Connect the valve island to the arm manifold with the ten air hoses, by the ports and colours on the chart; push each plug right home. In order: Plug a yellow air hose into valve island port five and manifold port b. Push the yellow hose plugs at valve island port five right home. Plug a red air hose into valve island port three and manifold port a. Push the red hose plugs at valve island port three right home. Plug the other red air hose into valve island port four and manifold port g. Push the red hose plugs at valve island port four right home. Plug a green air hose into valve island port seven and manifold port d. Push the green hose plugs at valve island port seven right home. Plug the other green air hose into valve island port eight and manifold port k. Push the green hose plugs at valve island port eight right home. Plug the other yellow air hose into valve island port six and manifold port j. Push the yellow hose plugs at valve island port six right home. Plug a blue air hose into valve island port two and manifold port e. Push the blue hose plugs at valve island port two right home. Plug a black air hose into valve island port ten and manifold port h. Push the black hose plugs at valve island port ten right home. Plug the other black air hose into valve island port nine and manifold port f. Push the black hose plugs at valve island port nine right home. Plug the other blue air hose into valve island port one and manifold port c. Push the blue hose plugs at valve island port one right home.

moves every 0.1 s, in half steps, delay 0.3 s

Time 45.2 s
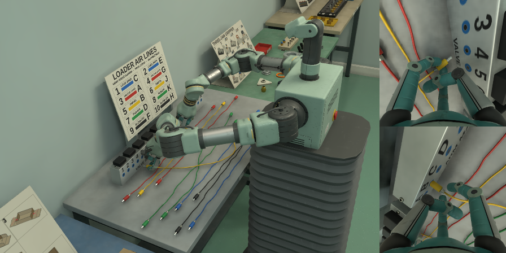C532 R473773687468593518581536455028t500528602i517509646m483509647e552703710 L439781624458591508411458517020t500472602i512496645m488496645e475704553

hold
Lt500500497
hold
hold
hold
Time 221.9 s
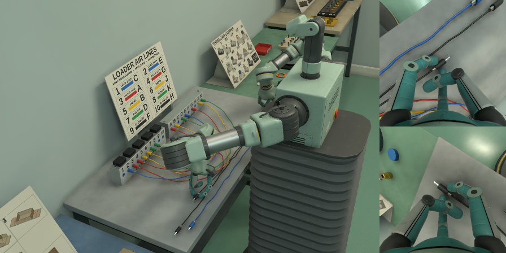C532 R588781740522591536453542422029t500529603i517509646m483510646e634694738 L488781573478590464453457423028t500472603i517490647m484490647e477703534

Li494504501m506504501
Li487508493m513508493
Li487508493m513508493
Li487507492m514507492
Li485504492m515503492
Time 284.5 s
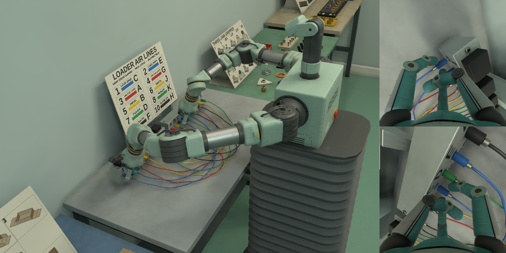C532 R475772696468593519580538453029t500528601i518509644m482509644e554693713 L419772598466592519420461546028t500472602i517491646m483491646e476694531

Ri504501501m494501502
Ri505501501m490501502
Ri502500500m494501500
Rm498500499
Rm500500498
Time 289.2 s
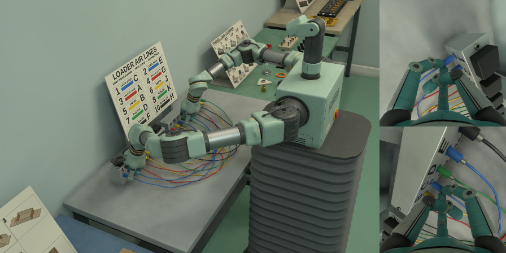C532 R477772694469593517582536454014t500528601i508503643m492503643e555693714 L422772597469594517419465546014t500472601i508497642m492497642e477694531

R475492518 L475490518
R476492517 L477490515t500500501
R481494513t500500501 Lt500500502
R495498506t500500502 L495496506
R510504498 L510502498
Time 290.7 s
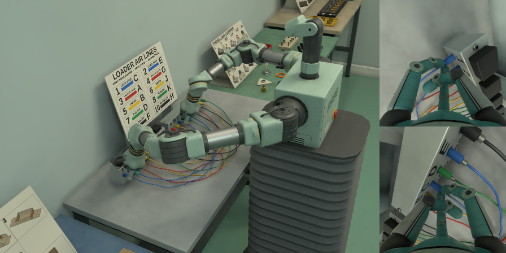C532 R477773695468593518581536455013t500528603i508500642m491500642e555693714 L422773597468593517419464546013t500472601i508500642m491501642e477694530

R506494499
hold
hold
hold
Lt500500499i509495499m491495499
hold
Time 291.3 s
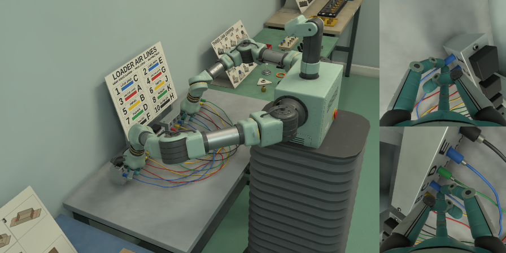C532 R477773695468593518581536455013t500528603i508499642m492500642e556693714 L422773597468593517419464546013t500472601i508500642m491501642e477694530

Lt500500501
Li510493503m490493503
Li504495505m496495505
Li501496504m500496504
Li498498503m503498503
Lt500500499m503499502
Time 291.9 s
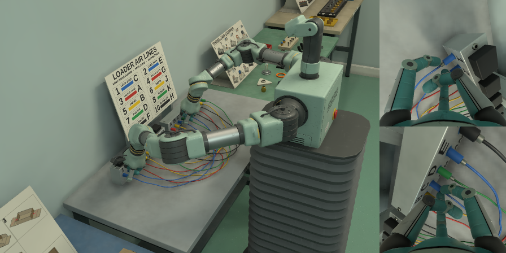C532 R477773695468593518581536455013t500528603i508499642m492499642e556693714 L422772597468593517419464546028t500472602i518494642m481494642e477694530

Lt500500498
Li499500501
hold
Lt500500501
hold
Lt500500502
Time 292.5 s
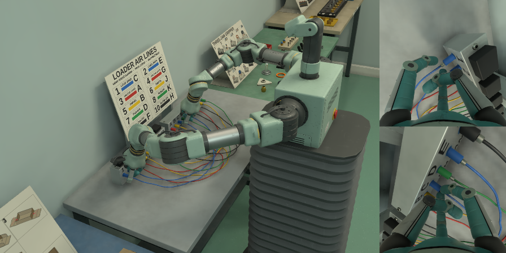C532 R477773695468593518581536455013t500528603i508499642m492499642e556693714 L422772597468593517419464546028t500472601i517491647m483491647e477694530

Ri503503501m498503500
Ri509505500m492505499
Ri509505499
Ri509505500m491505499
Rt500500498i507507503m493506503
Ri503505505m497505505
Ri500504504m501503504
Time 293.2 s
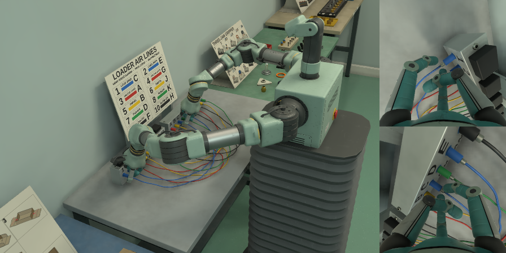C532 R477772695468593518581536455024t500528603i515504641m485504641e556693714 L422772597468593517419464546028t500472602i517491647m483491647e477694530

Rm502502503
Ri498501501
Rt500500501
Rt500500502
Ri499500500
Rm501500500
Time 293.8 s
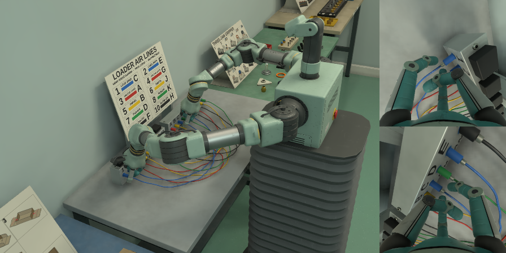C532 R477772695468593518581536455029t500528601i517510647m483510646e556693714 L422772597468593517419464546028t500472602i517491647m483491647e477694530

hold
hold
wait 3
R502498501
hold
hold
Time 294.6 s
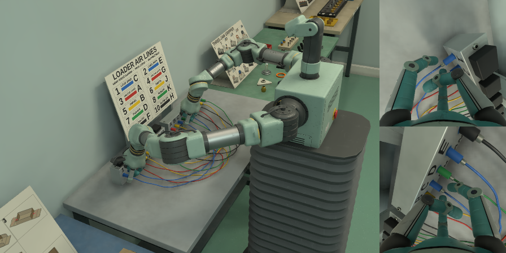C532 R477772695468593518581536455028t500528603i517510647m484510646e556693714 L422772597468593517419464546028t500472602i517491647m483491647e477694530

R503498500
hold
hold
hold
R507476498 L507476498
R514452499 L512452494
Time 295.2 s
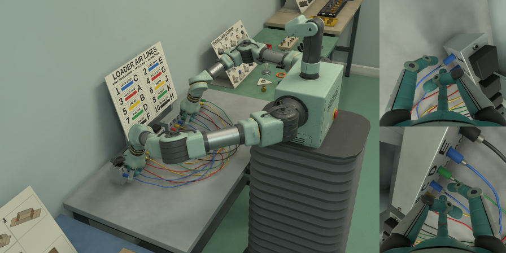C532 R477772695468593518581536455028t500528603i517510647m484510646e556693714 L422772597468593517419464546028t500472603i517491647m483491647e477694530

R541418507 L526418480
R576396518 L546396462
R613394535 L564394444
R644406547e617428574 L576404428
R662422557 L584420419
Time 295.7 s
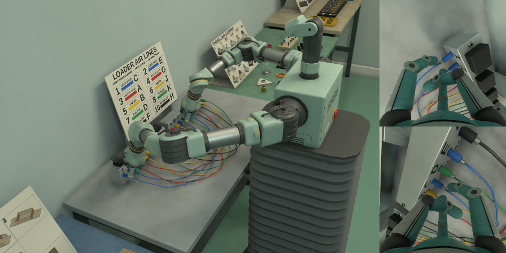C532 R479766695468593518581537455028t500528603i517510647m484510646e559687718 L424766595468593517419464546028t500472603i517491647m483491647e478689525

R670434563 L585434414e552474403
R673442566 L586442413e558482403
R670448566 L585448414e561486408
R659454562 L579452422
R641460552 L569458430
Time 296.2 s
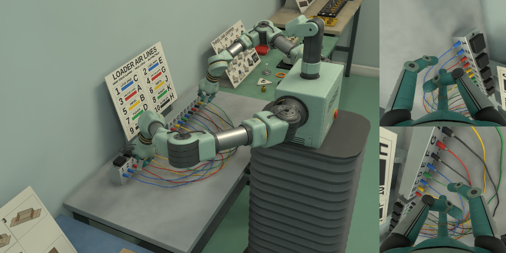C532 R503750703467593518581537455028t500528603i517510647m484510646e579677729 L436750583468593518419463546028t500472602i517491647m483491647e485683510

R611468541 L555466444
R584476530 L541474459
R553484520 L527482473
R534490512 L517490483
L509492492
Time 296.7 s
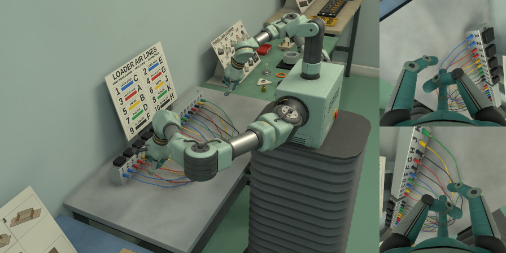C532 R533741714467593518581537455028t500528603i517510647m484510646e614674738 L451741568468593518419463546028t500472602i517491647m483491647e498682492

hold
hold
hold
R503496500
hold
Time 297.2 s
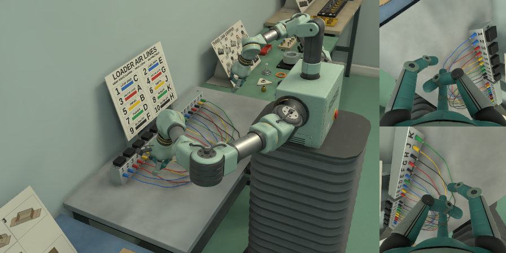C532 R538740716468593518581536454028t500528603i517510647m484510646e619674738 L453740565468593517419464546028t500472603i517491647m483491647e500682490

hold
hold
L501498498
hold
hold
hold
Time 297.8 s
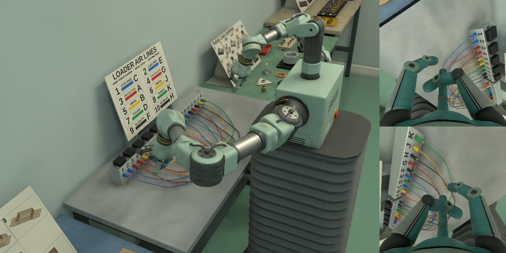C532 R538740716468593518581536455028t500528603i517510647m484510646e619674738 L453740565468593517419464546028t500472603i517491647m483491647e500682490

hold
hold
hold
hold
hold
hold
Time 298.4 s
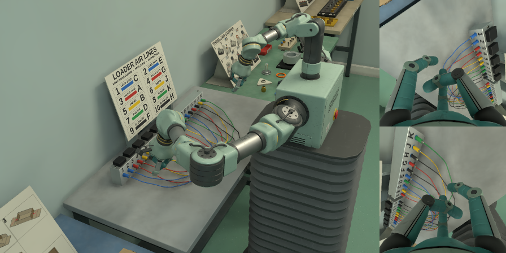C532 R538740716468593518581536454028t500528603i517510647m484510646e619674738 L453740565468593517419464546028t500472603i517491647m483491647e500683490

hold
hold
hold
hold
hold
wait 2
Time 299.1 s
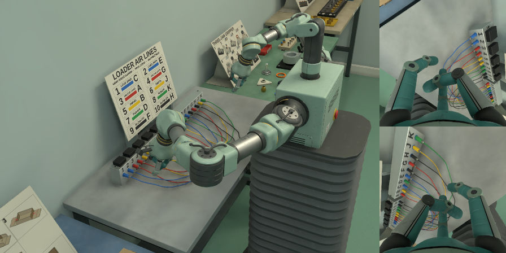C532 R538740716468593518581536454028t500528603i517510647m484510646e619674738 L453740565468593517419464546028t500472602i517491647m483491647e500683490

hold
hold
hold
hold
hold
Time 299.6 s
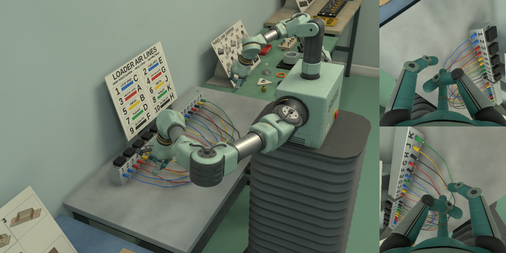C532 R538740716468593518581536455028t500528603i517510647m484510646e619674738 L453740565468593517419464546028t500472603i517491647m483491647e500683490

done
